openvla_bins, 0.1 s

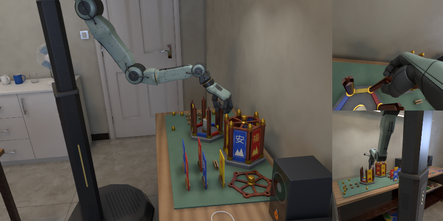R 305 -5 1498, 7 85 53, 89 19 -42, 26, tips 20 34 148, 31 78 150, 9 79 149, -13 48 80. Base. Camera 774, -7 -92 -38

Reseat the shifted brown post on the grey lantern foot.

128 129 128 128 128 128 42 128 129 128 128 127 128 128 127 128 128 128 128 128 128 128
